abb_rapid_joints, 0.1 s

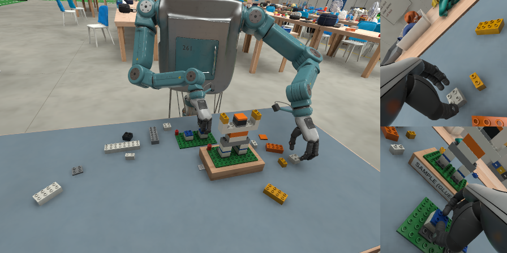R joints 40 5 -66 99 7 -81 46, 428 70 38, 1 0 -100, 91 41 1, 8, tips 17 31 107, 18 62 108, 6 45 64. L joints 33 62 -42 100 30 -64 65, 505 431 46, 0 0 -100, -89 -46 0, 41, tips 15 -19 124, 24 -74 125, 7 -74 125. Torso joints 320. Base. Camera 1096 63 524, -82 -6 -57, -11 99 6
T_ROB_R: MoveAbsJ [40.4,5.2,-66.0,99.3,6.6,-81.2,46.2], vmax, fine, tool0;
T_ROB_R: g_MoveTo 7.8;
T_ROB_R: Set_thumb [17.4,30.6,106.6];
T_ROB_R: Set_index [18.0,62.0,108.1];
T_ROB_R: Set_middle [6.3,44.7,64.4];
T_ROB_L: MoveAbsJ [32.7,62.4,-41.5,100.1,29.8,-63.9,65.0], vmax, fine, tool0;
T_ROB_L: g_MoveTo 40.6;
T_ROB_L: Set_thumb [15.4,-18.7,124.3];
T_ROB_L: Set_index [24.2,-74.5,125.4];
T_ROB_L: Set_middle [6.8,-74.2,125.4];
Set_torso [320.1];
Set_base [0.0,0.0,0.0];

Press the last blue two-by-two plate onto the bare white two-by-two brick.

T_ROB_R: MoveAbsJ [39.8,5.3,-66.4,98.3,6.1,-80.0,46.3], vmax, fine, tool0;
T_ROB_R: g_MoveTo 0.0;
T_ROB_R: Set_thumb [16.5,34.0,104.8];
T_ROB_R: Set_index [19.0,56.5,105.0];
T_ROB_R: Set_middle [6.3,44.7,64.5];
T_ROB_L: MoveAbsJ [32.8,62.3,-41.6,99.9,29.9,-63.9,64.9], vmax, fine, tool0;
T_ROB_L: g_MoveTo 40.4;
T_ROB_L: Set_thumb [15.4,-18.8,124.3];
T_ROB_L: Set_middle [6.8,-74.3,125.4];
